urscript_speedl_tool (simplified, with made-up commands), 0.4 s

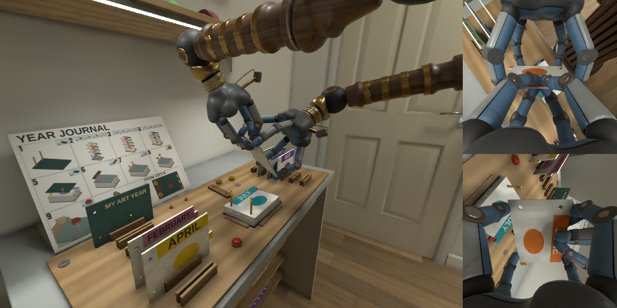R 84 187 606, -82 53 -24, -56 -62 55, 148, tips 0 -84 179, 82 3 179, 3 84 179, -80 -3 179. L 55 151 596, 51 85 15, 78 -38 -50, 4, tips 0 12 178, 12 1 178, -1 -12 178, -13 -1 178. Base. Camera 1168, 0 30 95, 100 1 0

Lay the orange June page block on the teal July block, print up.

right: speedl(in_tool([0.000, 0.000, 0.000, 0.00, 0.00, 0.00]), a=5)
right: rq_move(82)
right: set_thumb([0.000, 0.000, 0.000])
right: set_index([-0.002, -0.006, 0.000])
right: set_middle([-0.002, 0.000, 0.002])
right: set_ring([0.000, 0.003, 0.000])
left: speedl(in_tool([-0.002, -0.001, -0.029, 0.08, -0.07, 0.01]), a=5)
left: rq_move(246)
left: set_thumb([0.003, 0.038, 0.022])
left: set_index([0.048, 0.008, 0.030])
left: set_middle([-0.015, -0.048, 0.028])
left: set_ring([-0.053, -0.020, 0.033])
set_base([0.000, 0.000, 0.000])
